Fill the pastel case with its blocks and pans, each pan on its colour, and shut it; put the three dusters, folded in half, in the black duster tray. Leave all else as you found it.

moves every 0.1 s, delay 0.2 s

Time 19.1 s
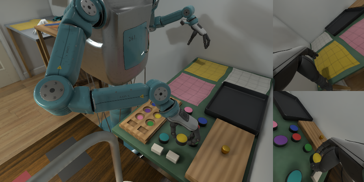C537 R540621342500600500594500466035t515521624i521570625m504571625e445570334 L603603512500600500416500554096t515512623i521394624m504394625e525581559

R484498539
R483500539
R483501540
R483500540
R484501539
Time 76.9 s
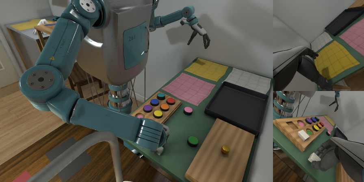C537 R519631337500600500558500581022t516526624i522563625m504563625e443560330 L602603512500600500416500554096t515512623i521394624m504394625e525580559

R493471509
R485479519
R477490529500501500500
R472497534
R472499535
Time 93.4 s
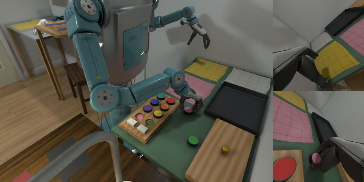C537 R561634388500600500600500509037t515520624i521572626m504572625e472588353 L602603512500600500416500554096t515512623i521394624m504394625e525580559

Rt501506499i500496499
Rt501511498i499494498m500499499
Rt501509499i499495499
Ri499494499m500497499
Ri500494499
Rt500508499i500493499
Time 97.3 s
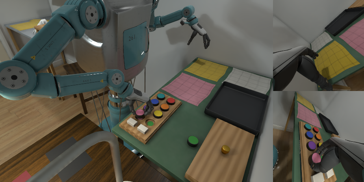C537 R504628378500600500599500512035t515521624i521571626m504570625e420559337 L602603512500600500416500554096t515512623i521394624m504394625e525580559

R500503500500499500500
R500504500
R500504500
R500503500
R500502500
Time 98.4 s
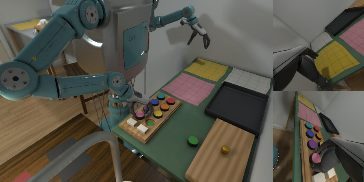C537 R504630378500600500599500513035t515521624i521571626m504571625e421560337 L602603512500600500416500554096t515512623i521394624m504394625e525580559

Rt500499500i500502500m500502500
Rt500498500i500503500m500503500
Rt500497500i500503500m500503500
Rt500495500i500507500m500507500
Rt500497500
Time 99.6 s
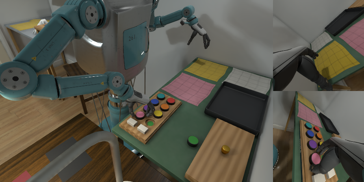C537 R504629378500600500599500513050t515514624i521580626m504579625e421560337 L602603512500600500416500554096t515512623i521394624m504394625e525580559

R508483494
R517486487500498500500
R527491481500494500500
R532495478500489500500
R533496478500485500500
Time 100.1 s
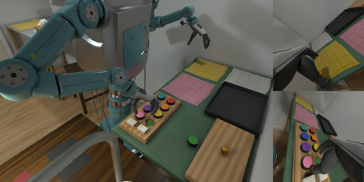C537 R511623373500600500599500517052t515514624i521580626m504580625e424559335 L602603512500600500416500554096t515512623i521394624m504394625e525580559

R533497478500483500500
R534497479500483500500
R534498480500483500500
R534499481500482500500
R534499481499482499500
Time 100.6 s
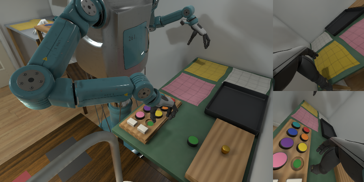C537 R529621361500600500589500545052t515514624i521580626m504580625e440562332 L602603512500600500416500554096t515512623i521394624m504394625e525580559

R534499481499483499500
R536499480500485500500
R536500479500487500500
R533507481
R526514484499497499500
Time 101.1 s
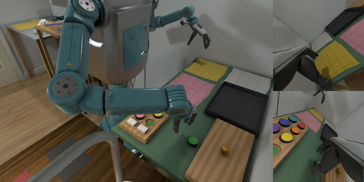C537 R547621350500600501572500569052t515514624i521580626m504580625e462567333 L602603512500600500416500554096t515512623i521394624m504394625e525580559

R515518491
R506519496
R501518499499501500500
R500516499
R500512500e501501501
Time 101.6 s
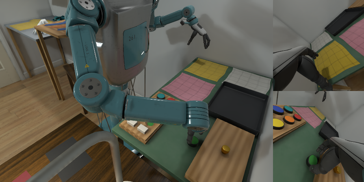C537 R555630346500600500571500571052t515514624i521580626m504580625e471570337 L602603512500600500416500554096t515512623i521394624m504394625e525580559

R500508500
R500504499
R499502500
hold
hold
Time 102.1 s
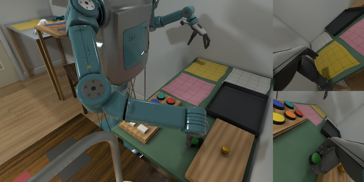C537 R555634346500600500571500571052t515514624i521580626m504580625e471571338 L602603512500600500416500554096t515512623i521394624m504394625e525580559

Rt500503500i500497500m500497500
Rt500505500i500495500m500495500
Ri500495500
Rt500504500i500494500m500495500
Rt500504500i500494500m500495500
Ri500494500m500495500
Rt500503500i500497500m500495500
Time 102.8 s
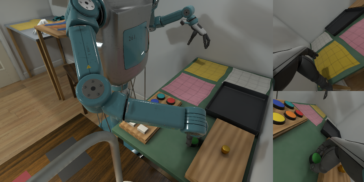C537 R555634346500600500571500571040t515519624i521574626m504574625e471571338 L602603512500600500416500554096t515512623i521394624m504394625e525580559

Rt500499500i500499499m500495500
Rt501503500i500496499m501500500
Rt501508499i500494499m501500499
Rt501509499
Rm500498499
Rt500508499i499494499
hold
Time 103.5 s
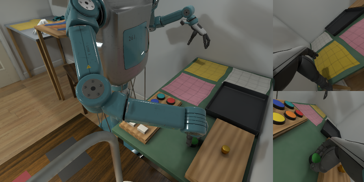C537 R555634346500600500571500571036t515520624i521570626m504571625e471571338 L602603512500600500416500554096t515512623i521394624m504394625e525580559

Rt501509499
hold
R500497500i500493499m500497500
R500493500t501509498
R500485500
R499479501t501510498
R493476504500504500500
R486478508500508500500m500497499
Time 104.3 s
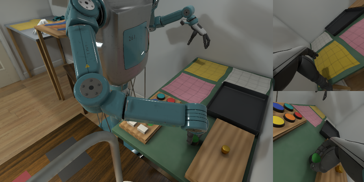C537 R555628346500600500571500571035t515520624i521570626m504570626e470569336 L602603512500600500416500554096t515512623i521394624m504394625e525580559

R480486511500513500500t501511498i499492498
R477496512501516501500
R476501513501517501500
R476502514501517500500
R477502514501517500500
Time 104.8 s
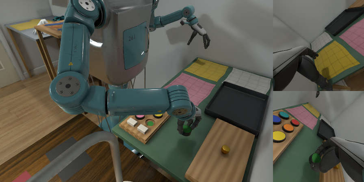C537 R544622351500600499586501552035t515520624i521570626m504570625e455566332 L602603512500600500416500554096t515512623i521394624m504394625e525580559

R477502513501518500500
R477502513500518500500
R477502514500517500500
R476502514501517500500
R475502514501517500500
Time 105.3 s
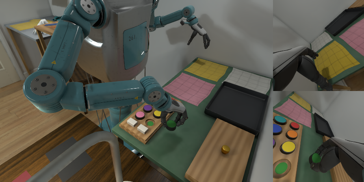C537 R532623359500600500598500522035t515520624i521570626m504570625e440565333 L602603512500600500416500554096t515512623i521394624m504394625e525580559

R473502515500513500500
R471502516500508500500
R474505515
R480507511500501501500
R489508506
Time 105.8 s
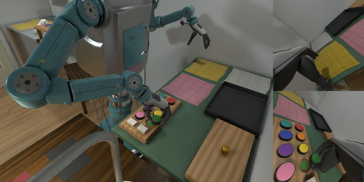C537 R518624367501600500600499502035t515520624i521570626m504570625e429563335 L602603512500600500416500554096t515512623i521394624m504394625e525580559

R496507503e499499499
R499505501
hold
hold
hold
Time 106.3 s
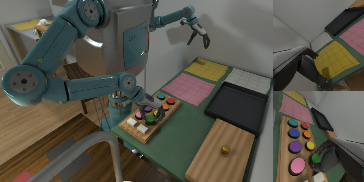C537 R515627369500600500600500502035t515520624i521570626m504570625e428562335 L602603512500600500416500554096t515512623i521394624m504394625e525580559

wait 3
R501502500
R501503500
R500504500
R499504499
R500504500
R500504500
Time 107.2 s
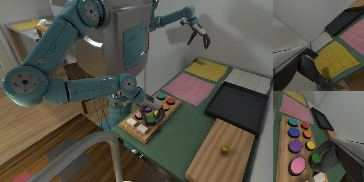C537 R515629369500600500600500502035t515520624i521570626m504570625e428563336 L602603512500600500416500554096t515512623i521394624m504394625e525580559

R500503500
Rt500511498i500493498
hold
hold
Rt500506499i500496499m500498499
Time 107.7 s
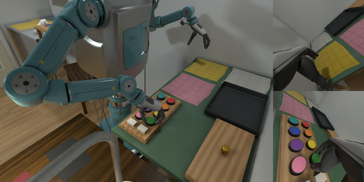C537 R515630369500600500600500502035t515520624i521570626m504570625e428564336 L602603512500600500416500554096t515512623i521394624m504394625e525580559

Rt501500500i499500500m500499500
Rt500499500i500501500m500501500
Rt500498500i500502500m500502500
Rt500498500i500502500m500503500
Rt500497500i500503500m500503500
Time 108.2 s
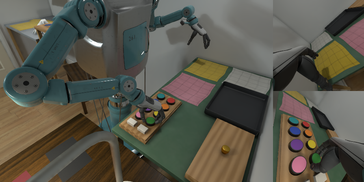C537 R515630369500600500600500502038t515518624i521572626m504571625e428564336 L602603512500600500416500554096t515512623i521394624m504394625e525580559

Rt500495500i500507500m500507500
Rt500498500
R500501500
Ri500501500
hold
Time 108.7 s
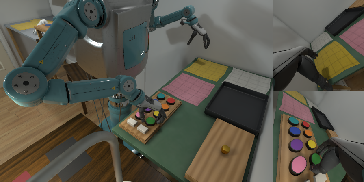C537 R515630369500600500600500502049t515515624i521579626m504579625e428564336 L602603512500600500416500554096t515512623i521394624m504394625e525580559

hold
R500496500
R500492500
R500485500
R501479500
R508473496
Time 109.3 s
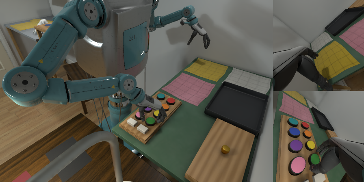C537 R515627369500600500600500502049t515515624i521579626m504579625e428562335 L602603512500600500416500554096t515512623i521394624m504394625e525580559

R516472490500499500500
R527480484500496500500
R535491479500494500500
R540496477500493499500
R541498477500492499500
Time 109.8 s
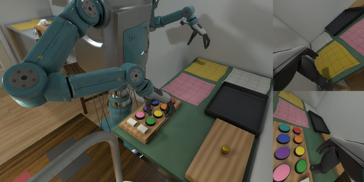C537 R526616362499600500600501507049t515515624i521579626m504579625e435561332 L602603512500600500416500554096t515512623i521394624m504394625e525580559

R540499477500491499500
R540499476500491500500
R540499476500492500500
R540499477499492499500
R540499477499492499500
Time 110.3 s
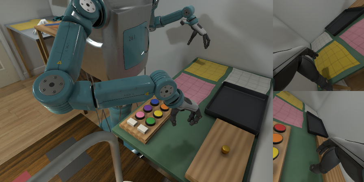C537 R547615349500600501597500522049t515515624i521579626m504579625e453565332 L602603512500600500416500554096t515512623i521394624m504394625e525580559

R540499476499493500500
R540499476499495500500
R539500477499497499500
R535504479
R529510482
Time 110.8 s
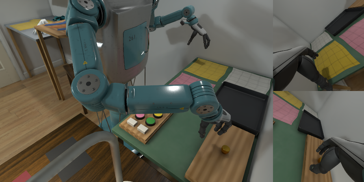C537 R568615337500600500594500534049t515515624i521579626m504579625e476565336 L602603512500600500416500554096t515512623i521394624m504394625e525580559

R519516488499500500500
R509519493
R503518497
R500515499
R500512499
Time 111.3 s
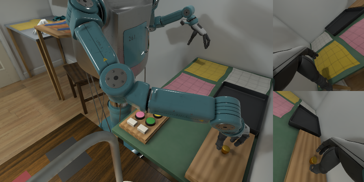C537 R577622331500600500594500534049t515515624i521579626m504579625e489566342 L602603512500600500416500554096t515512623i521394624m504394625e525580559

R500509500
R500505500
hold
hold
hold
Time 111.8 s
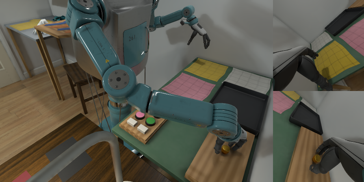C537 R577626331500600500594500534049t515515624i521579626m504579625e489567344 L602603512500600500416500554096t515512623i521394624m504394625e525580559

Rt500505500i500495500m500495500
R501501500
Rt500505500i500495500m500495500
R500500501501499500500t500504500i500494500m500495500
R500500500t500504500i500494500m500495500
R500500500500500500500t500504500i500494500m500495500
Rt500504500i500494500m500495500
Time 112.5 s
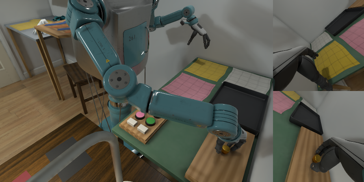C537 R577626331500600500594500535035t515521624i521570626m504571625e490567344 L602603512500600500416500554096t515512623i521394624m504394625e525580559

Rt500504500i500494500m500495500
Rt500504500i500494500m500495500
Rt500504500i500494500m500494500
Rt500505500i500499500m500494500
Rt500505500m500499500
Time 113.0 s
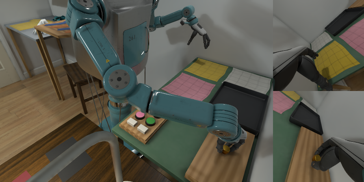C537 R578626332500600500594500534022t515527624i521563626m504564626e490567344 L602603512500600500416500554096t515512623i521394624m504394625e525580559

Rt501509497i499492497m500497498
Rt501516495i499486496m501494497
Rt501517494i499485495m501493497
Rt501518494i499486495m501493497
Rm500493497
Rt501518495
hold
R500498500
R500495499
R501489500
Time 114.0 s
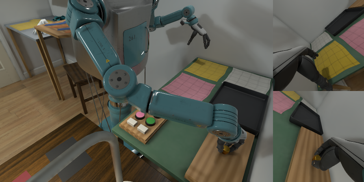C537 R577626331500600500594500534018t515529624i521560625m504562625e490567344 L602603512500600500416500554096t515512623i521394624m504394625e525580559

R500484500
R499478501e494490491
R496475503t502521493i499486495m501492497
R489476510t503524492i499484494
R481480517t503526491i499483494m501491497
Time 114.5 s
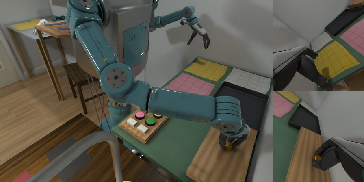C537 R577617332500600500594500534018t515529624i521560625m504562625e487564340 L603603512500600500416500554096t515512623i521394624m504394625e525580559

R475488522
R473495525t503525491m500491496
R472499526
R472499525
R472500525
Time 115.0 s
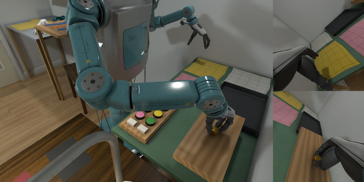C537 R565612343501600500594500534017t515529624i521560626m504562625e471565334 L602603512500600500416500554096t515512623i521394624m504394625e525580559

R472500526
R472500526501500501500
R472499525e478496495
R472499525
R472500525
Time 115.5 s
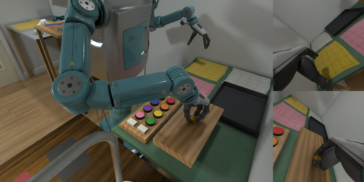C537 R550612357500600500594500534017t515529624i521560626m504562625e457565332 L602603512500600500416500554096t515512623i521394624m504394625e525580559

R472500525
R471499525
R471499525
R472500526
R473500525
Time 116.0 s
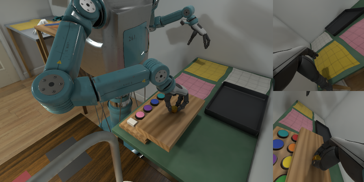C537 R534612371500600500594500534017t515529624i521560626m504562625e446564332 L602603512500600500416500554096t515512623i521394624m504394625e525580559

R473500524
R476501522
R480503518
R486507512
R491509508
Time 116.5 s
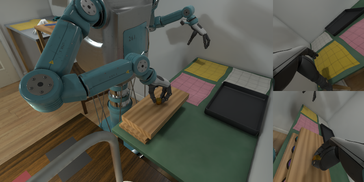C537 R521612383500600500594500534017t515529624i521560626m504562625e439565333 L602603512500600500416500554096t515512623i521394624m504394625e525580559

R496508504
R499506501
hold
R500501500
hold
